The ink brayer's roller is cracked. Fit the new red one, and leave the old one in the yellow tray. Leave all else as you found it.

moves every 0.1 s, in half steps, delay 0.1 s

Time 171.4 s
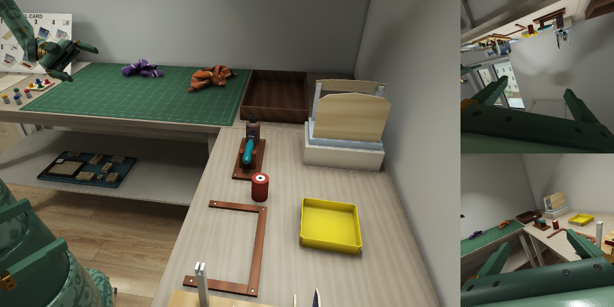C536 R424590333563507577577505437110e372516284 L388577476587507452547457577110e314506504

hold
B501500500
B504500499
B509500497
B514501496
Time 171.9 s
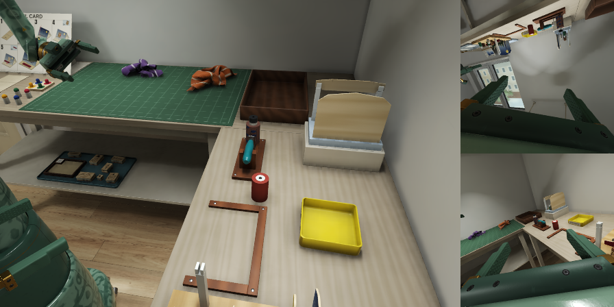C536 R425590333563507577577505436110e373516285 L389577476587507451547457577110e316506505

B518501495
B521501494
B524501493
B528501492
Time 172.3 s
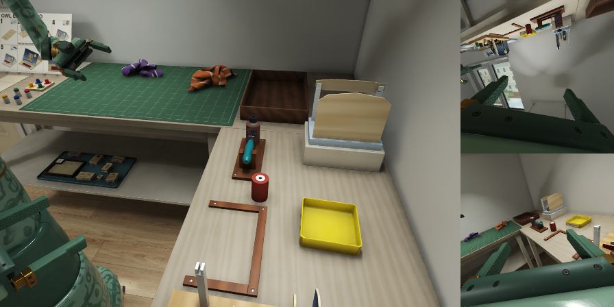C536 R433590335565507576576505435110e380516287 L400577478586507450548457576110e327506508

B530501491
B532501490
B534501490
B536502490
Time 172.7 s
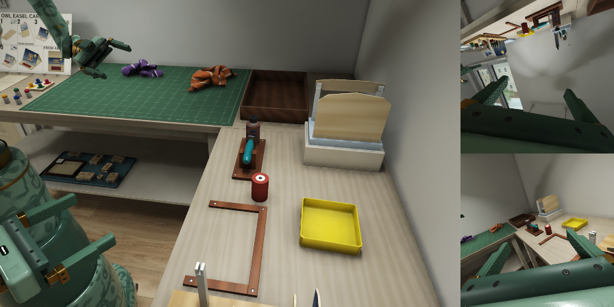C536 R445590336567507574574505433110e391516290 L416577480585507447551457575110e344506512

B536502490
B535501490
B534501490
B534501490
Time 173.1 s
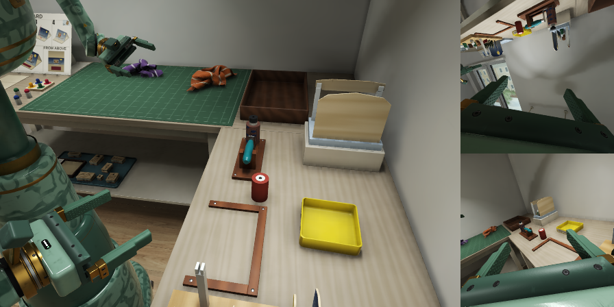C536 R459590337569507572572505431110e402516293 L434577482583507445553457573110e363506516

B532501491
B529501492
B527501492
B524501493
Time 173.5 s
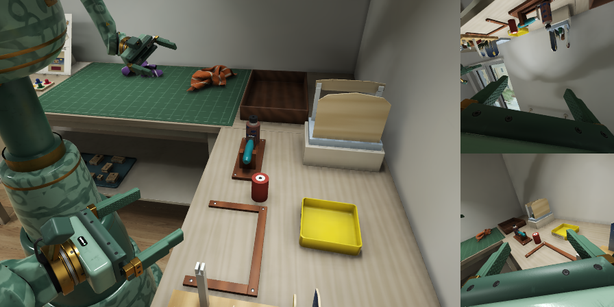C536 R470590338571507570570505429110e413516295 L449577483581507442555457572110e379506520

B520501494
B516501495
B512501497
B507500498
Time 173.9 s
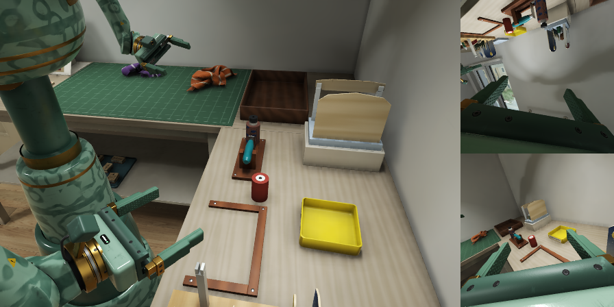C536 R476590338572507569569505428110e418516296 L458577484581508441556457571110e388506521

hold
hold
hold
hold
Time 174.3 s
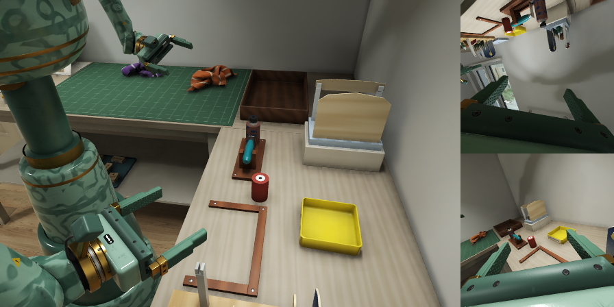C536 R476590338572507569569505428110e419516296 L458577484580507441556457571110e388506521

hold
hold
R500498500 L500498500
L498498499
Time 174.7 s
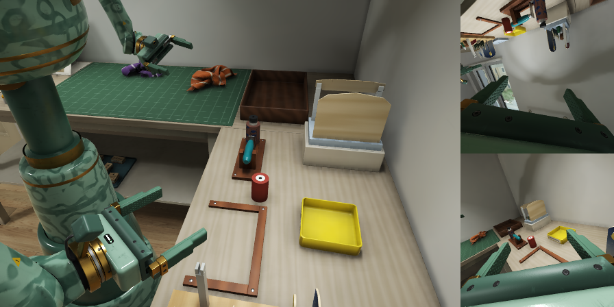C536 R477590338572507569569505428110e419516296 L458577484580507441556457571110e388506521

Re499500488 Le497502507
Re498502481 Le495502511
Re499502479 Le494502513
Re499502478 Le494502513
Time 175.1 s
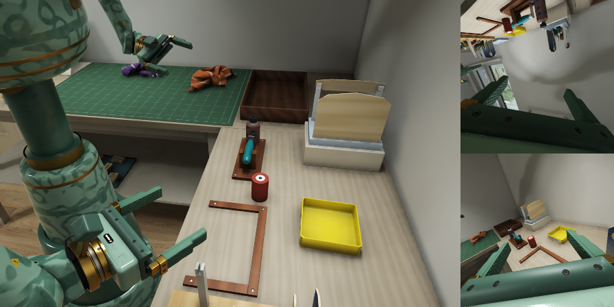C536 R477590338572507569569505428110e418517293 L458577484580508441556457571110e388506523

Re498502477 L500498500e495504515
Re498504475 Le494504517
Re499504473 Le492504518
Re497504472 L500498500e492506518
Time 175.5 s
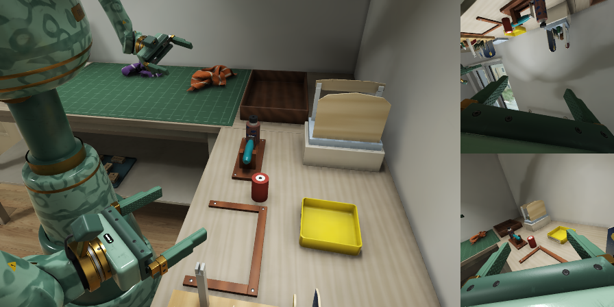C536 R477590338572507569569505427110e418517287 L458577484580508441556457571110e386507527

Re497504472 Le493506519
Re499506473 Le493506519
Re499506473 Le492506518
R500498500e499506473 Le492506518
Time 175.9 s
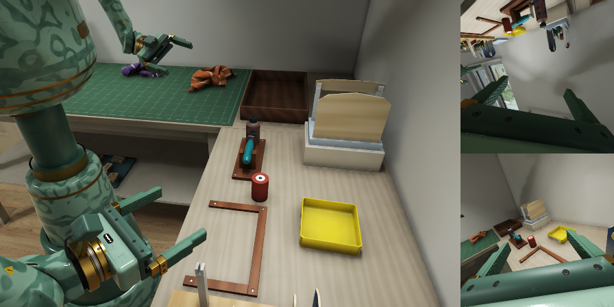C536 R477590338572507569569505427110e418519281 L458577484580508441556457571110e384509531

Re501506474 Le494506517
Re502506477 Le494506517
R500498500e501506478 Le493506515
Re500506480 L498498499e494506513
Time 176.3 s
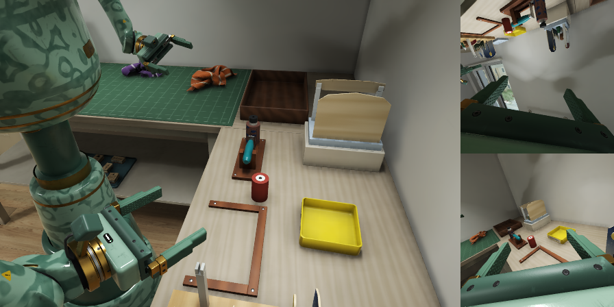C536 R477590338572507569568505427110e418520276 L458577484581508441556457571110e383510534

Re501506483 Le496506514
Re503506484 Le497506512
R497498501e503506484 Le497506512
Re503506484 Le498506510
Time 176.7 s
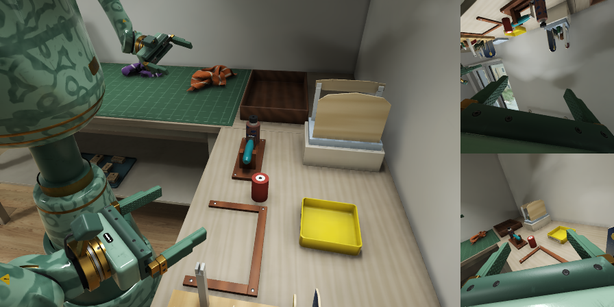C536 R477590338572507569568505427110e419521272 L458577484581508441556457571110e382511537

Re504506486 Le498506510
R500500500e506506487 Le498506508
Re506506487 Le498506508
Re508506488 Le499504506
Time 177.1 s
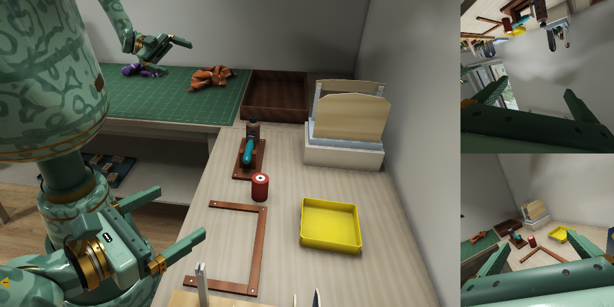C536 R477590338572507569568505427110e420523269 L458577484581508441556457571110e382512539

Re507504490 Le499504506
Re509504491 Le500504504
R499500502e508504493 Le501502503
Re507504494 L500500500e501502503
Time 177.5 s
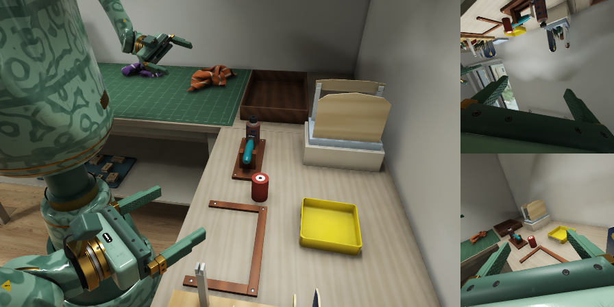C536 R477590338572507569568505427110e422523267 L458577484580508441556457571110e382513540

Re506502496 Le502502501
Re505502498 Le500502500
Re505502498 Le500502500
R500502500 L500502500
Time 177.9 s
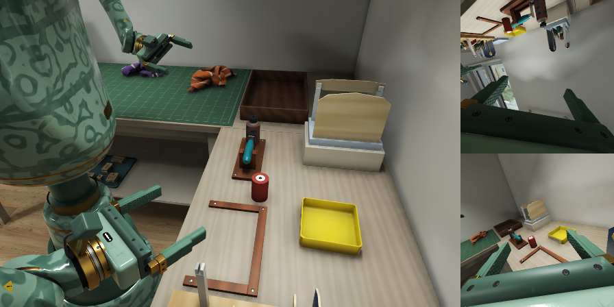C536 R477590338572507569568505427110e423523267 L458577484580508441556457571110e382513540

R500502500500498500500e504502500 Le502502501
hold
hold
hold
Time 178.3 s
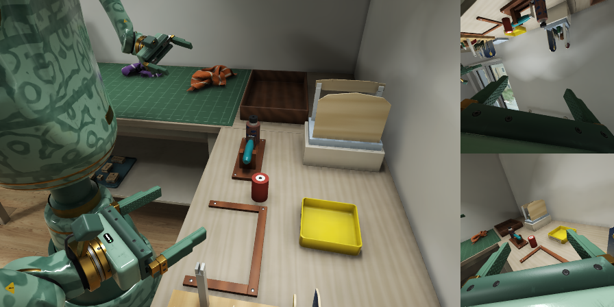C536 R477590338572507569569505428110e424523266 L458577484580507441556457571110e382513540

hold
R501500516496498503465 L509504495517502492460
R505502536493496506500 L520506490534506483460
R512502563488492507500 L532508484554510474460
R517502587482490509500 L540512481570514469473
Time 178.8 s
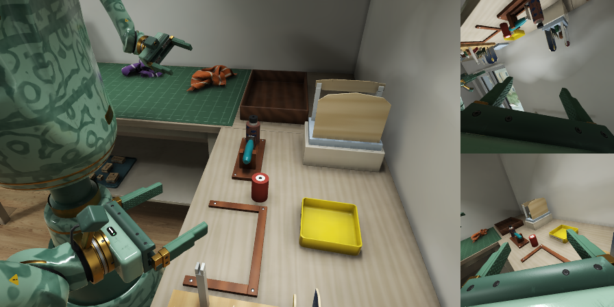C536 R478590344570511570570504429110e424525267 L461578482579511440554441560069e382515540

R516502598481488513500 L546514477579518462500
R513502599480488515500 L549516476583522459500
R513502590481488513500 L542514480576524465500
R511500580484488510500 L536512484567522470500
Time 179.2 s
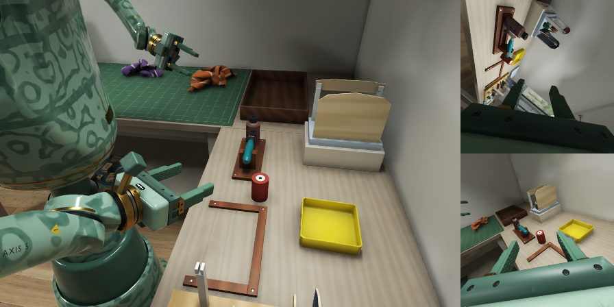C536 R482591364563528573575501434075e426536269 L472581477576525440536407506050e385521540

R510498578487488509500e548542525 L534514483564522472500
R511498580486488511500 L535514481564526472500
R512500578483490512500 L536514484564528472500
R510502569484490510500 L532514488553526476500
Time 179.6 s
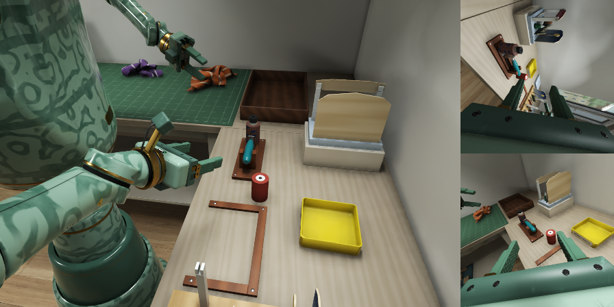C536 R484591382554540574581500441075e439545277 L480584473571539442511411455050e389528540

R508502554488492507500 L524512491543522483500
R508502545490494507500 L519508491538522485500
R506502545490494507500 L518510489535522486500
R508500559487492509500 L526512488546528482500
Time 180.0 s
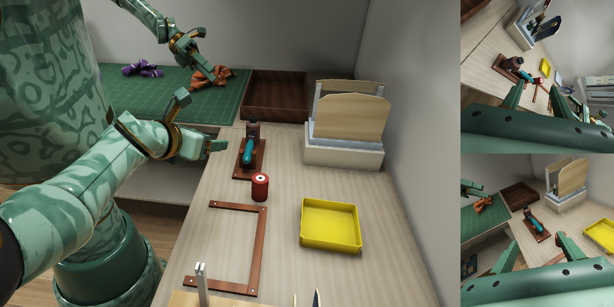C536 R486591394547549573584499446075e451548285 L485587471567548444489431428050e396529540

R512500578483490512500 L535518486562540476500
R513500577484490510500 L541520484572552474500
R510500555488492507500 L539522483573558477500
R504500529 L537522482570560477500
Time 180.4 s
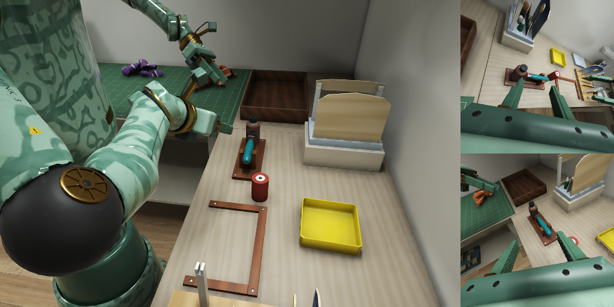C536 R488592410539560570588500452075e467548301 L493591468559563449454474415050e410531537

R500498509 L534522483568564481500
R497498501500500500500 L534524485567570485500
L533524487565574488500
R500500500 L532524488563576492500
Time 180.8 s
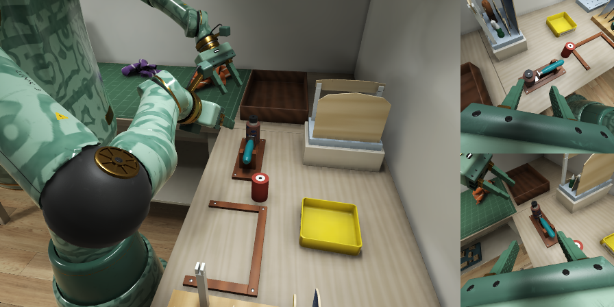C536 R489592412537562569588500453075e468548302 L501597464544580459416520449050e427530531

L532524488562580496500
L529524489556582502500
L527526490554584507500
L524524491547584513500
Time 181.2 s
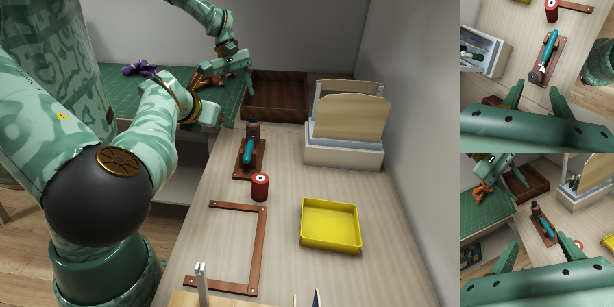C536 R489592412537562569588500453075e468548302 L508602462524594477406529518050e445527518

L521520492540578519500
L516518494531564519500
L512512497524546515500
L507506499513526510500
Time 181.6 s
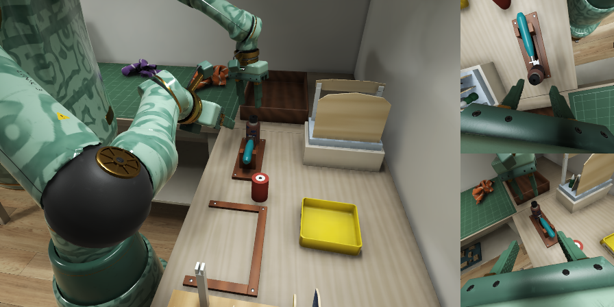C536 R489592412537562569588500453075e468548302 L512607461503600496428505569050e457528503

L502502501505510504500
hold
hold
L498500499
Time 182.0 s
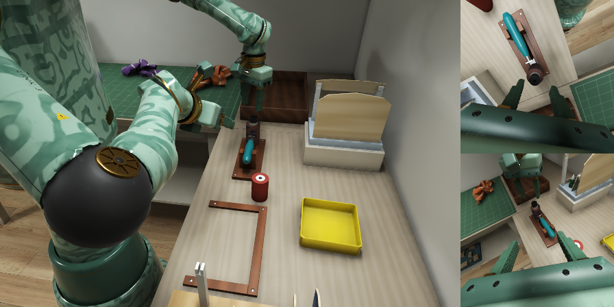C536 R489592412537562569588500453075e468548302 L513608461500600500434500575050e458528501

L501506498
L503514499
L505526498
L505534498
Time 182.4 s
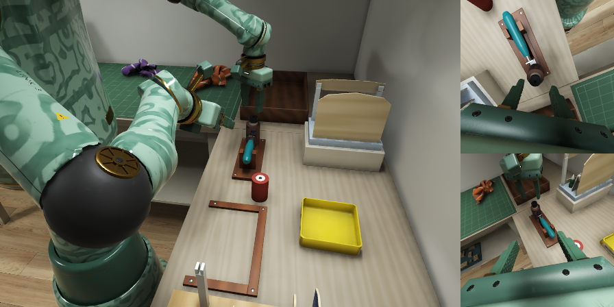C536 R489592412537562569588500453075e468548302 L513610460500600500434500575050e459530500

L504534497
L500530500
L500520500
L500512500
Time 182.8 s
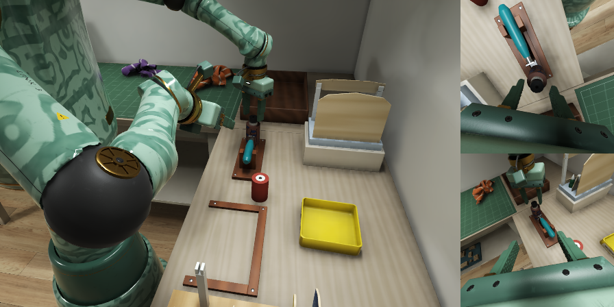C536 R489592412537562569588500453075e468548302 L514617460499600500434500575050e459535498

L500506500
hold
hold
L498498499500500500460
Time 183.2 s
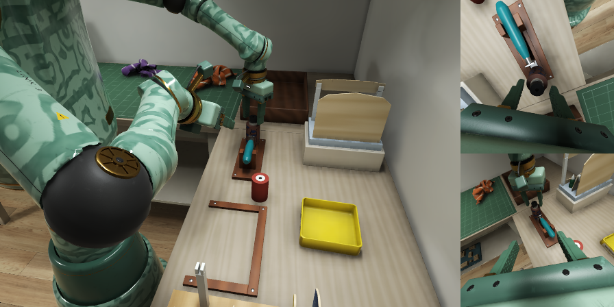C536 R489592412537562569588500453075e468548302 L514618460500600500434500575050e459535497

L500498500500500500460
L500498500500500500465
hold
hold
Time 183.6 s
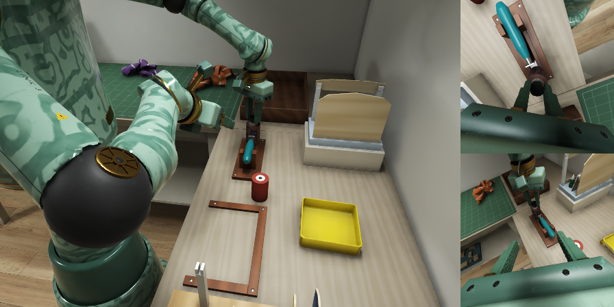C536 R489592412537562569588500453075e468548302 L514618460500600500434500575026e459535497

hold
hold
hold
L497498501
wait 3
L500498500500478500500
L498498499500452500500
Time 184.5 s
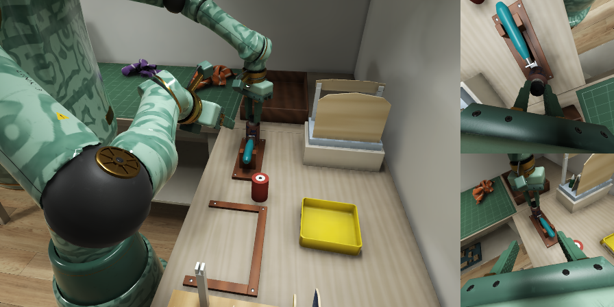C536 R489592412537562569588500453075e468548302 L514618460500600500432500573026e459535497

L498498499500422500500
L500498500500402500500
L500498500500394500500e506482496
L500498500500392500500
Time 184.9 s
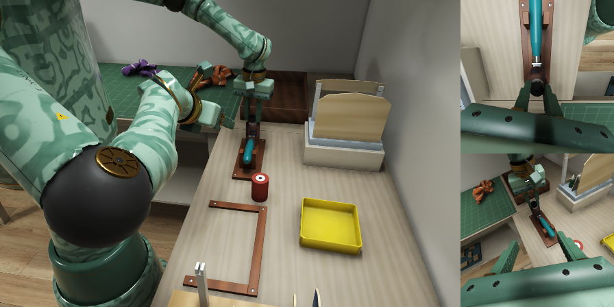C536 R489592412537562569588500453075e468548302 L514618460500600500402500521024e460533497

L500498500500392500500
L499498502502392501500
L497498501500392500500
L497498501500392500500e507482494
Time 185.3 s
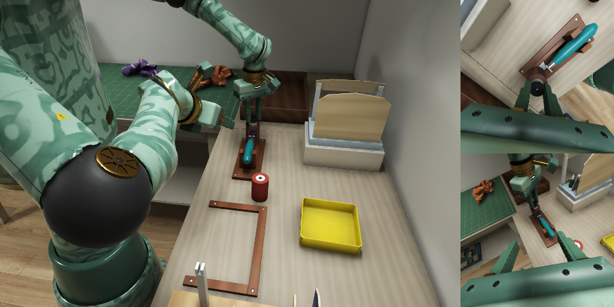C536 R489592412537562569588500453075e468548302 L514618460500600500418500442024e460531497

L497498501499392502500
L498498499501392503500
L498498499501392503500
L496498498499392502500e509482491
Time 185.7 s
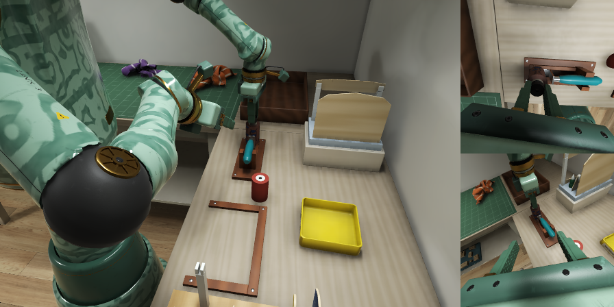C536 R489592412537562569588500453075e468548302 L514618460500600500486500401024e462527495

L496498500499392502500
L498498499499392502500
L498498499499392502500
L498498499500392500500e502494496
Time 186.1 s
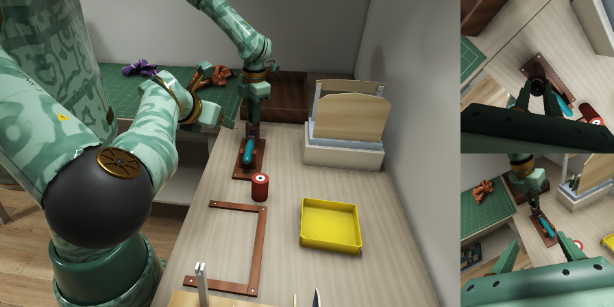C536 R489592412537562569588500453075e468548302 L514618460500600500563500423024e463524493

L498498499500394500500
L497498501500396500500
L498498499500414500500
L498498499500440500500
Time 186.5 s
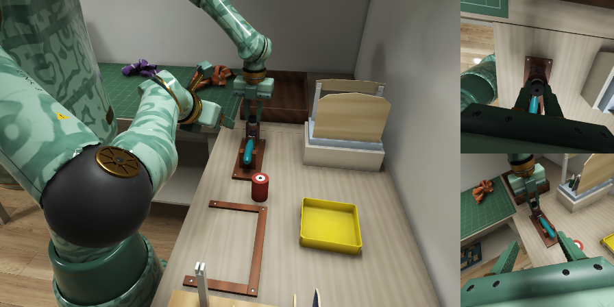C536 R489592412537562569588500453075e468548302 L514618460500600500600500490024e464522493

L500498500500468500500
hold
hold
L498498499500500500511
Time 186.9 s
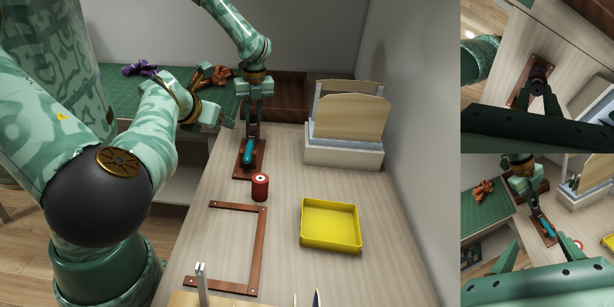C536 R489592412537562569588500453075e468548302 L514618460500600500599500511024e464521492

hold
L499498502
hold
L500498500500506500500
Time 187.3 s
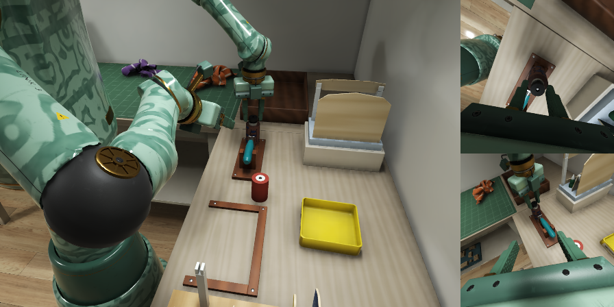C536 R489592412537562569588500453075e468548302 L514618460500600500599500511035e464521492

L498498499500532500500
L498500499500564500500
L500500500500588500500e498512504
L500500500500602500500
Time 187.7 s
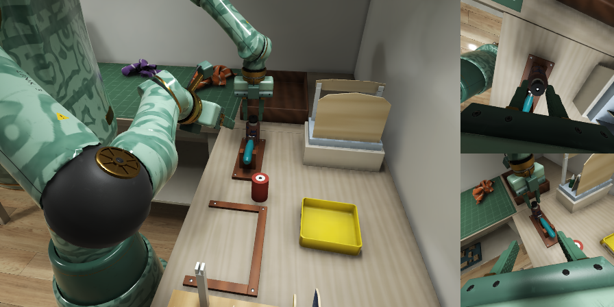C536 R489592412537562569588500453075e468548302 L514618460500600500597500477035e463523493

L500498500500608500500
L499500502500610500500
L498500499501610498500
L498500499501610498500e495510506
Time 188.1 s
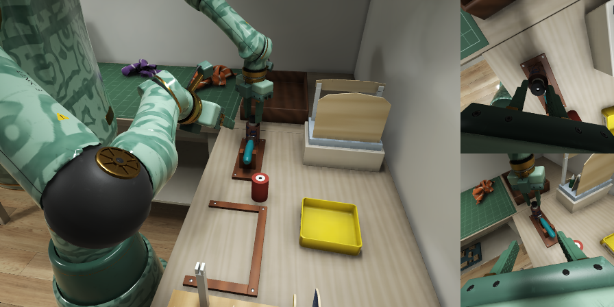C536 R489592412537562569588500453075e468548302 L514618460500600500550500413035e462527495

L500498500500610500500
L500498500500610500500
L500500500500610500500
L500500500500610500500
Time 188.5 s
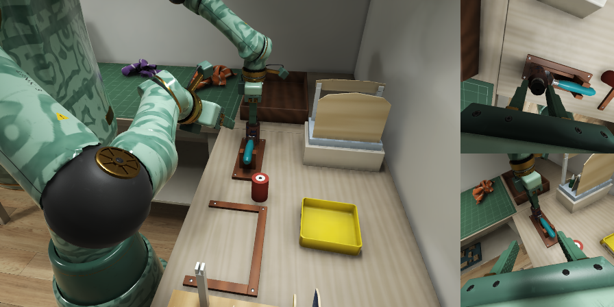C536 R489592412537562569588500453075e468548302 L514618460500600500469500405035e460530497

L497500501501610498500e498508504
L498498499501610498500
L500498500500610500500
L500500500500608500500
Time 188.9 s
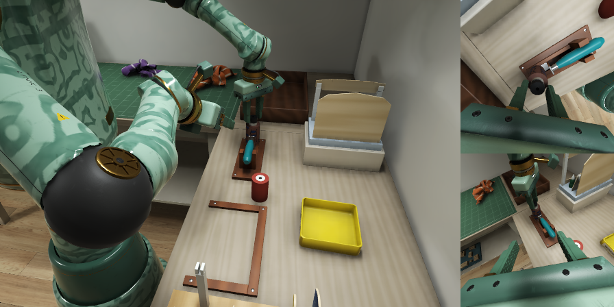C536 R489592412537562569588500453075e468548302 L514618460500600500409500460035e460533497

L500500500501610498500
L498500499501610498500e497506501
L498498499500610500500
L500498500500610500500
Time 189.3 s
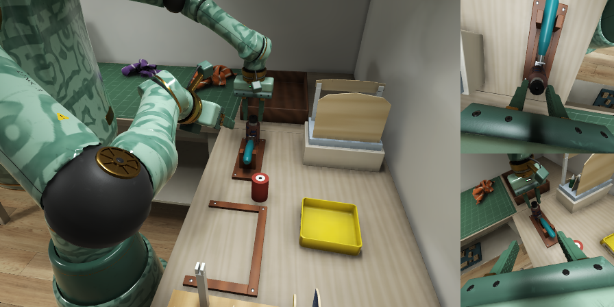C536 R489592412537562569588500453075e468548302 L514618460500600500409500541035e459535498

L500500500500610500500
L500500500501610498500
L500498500501610498500
L498500499500610500500e500502500
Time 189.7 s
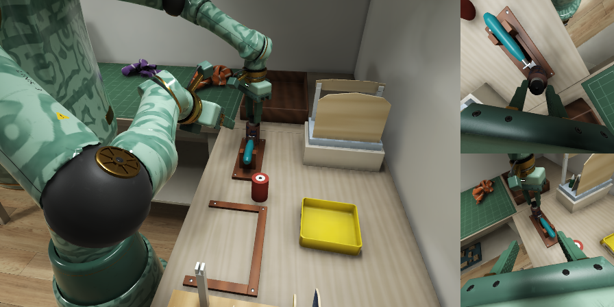C536 R489592412537562569588500453075e468548302 L514618460500600500469500595035e457538498

L500500500500608500500
L500498500500606500500
L497498501500596500500
L497500501500578500500
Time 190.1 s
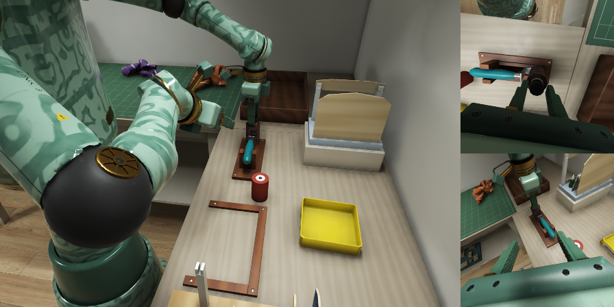C536 R489592412537562569588500453075e468548302 L514618460500600500547500588035e457539498

L498500499500546500500
hold
hold
L500500500500500500485
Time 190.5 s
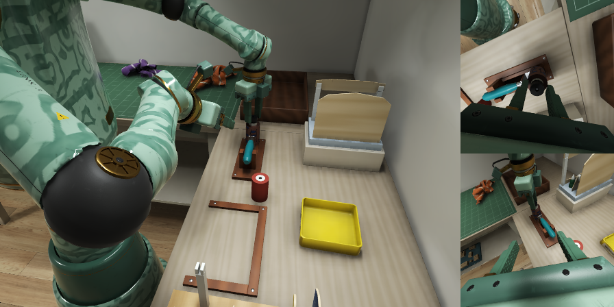C536 R489592412537562569588500453075e468548302 L514618460500600500571500571035e457540498

hold
hold
hold
L500498500500494500500
